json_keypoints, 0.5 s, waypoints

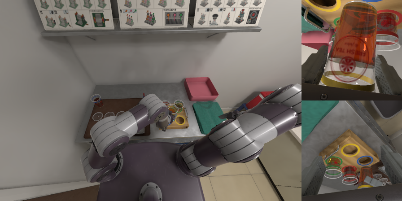R 262 -471 307, 19 31 -93, -85 53 1, 94. L 406 -183 210, 66 -44 -61, 55 83 0, 78. Base. Camera 15 -6 929, 59 -2 -81, -4 -100 0
{"right": {"points": [239.6, -509.0, 419.0, 310.3, -501.5, 306.9, 213.4, -441.5, 307.6]}, "left": {"points": [327.5, -130.2, 284.1, 433.2, -142.1, 210.1, 379.2, -223.5, 210.6]}, "base": [0.0, 0.0, 0.000]}

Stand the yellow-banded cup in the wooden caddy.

{"right": {"points": [239.5, -509.4, 418.9, 310.3, -501.7, 306.7, 213.3, -441.8, 307.5]}, "left": {"points": [327.6, -222.1, 270.3, 431.1, -243.5, 196.6, 374.2, -317.9, 197.9]}, "base": [0.0, 0.1, 0.000]}
